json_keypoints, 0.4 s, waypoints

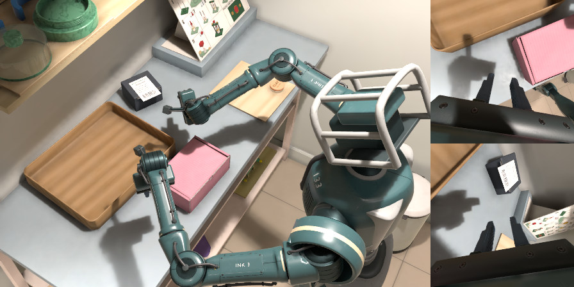R 669 -260 997, 59 -57 -58, 42 -39 82, 32. L 571 119 1015, 18 -17 -97, -72 -70 -1, 33. Base. Camera 63 827 2290, 25 -58 -77, -91 -42 1
{"right": {"points": [598.3, -191.7, 1066.7, 657.6, -249.8, 976.3, 679.6, -270.1, 1018.6]}, "left": {"points": [549.0, 139.1, 1131.4, 551.7, 100.3, 1014.8, 589.6, 137.3, 1015.4]}, "base": [0.0, 0.0, 0.000]}

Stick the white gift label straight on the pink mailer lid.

{"right": {"points": [598.3, -191.7, 1066.7, 657.5, -249.8, 976.2, 679.6, -270.1, 1018.5]}, "left": {"points": [548.8, 139.2, 1131.3, 551.6, 100.4, 1014.8, 589.5, 137.5, 1015.4]}, "base": [5.1, -23.7, 0.031]}
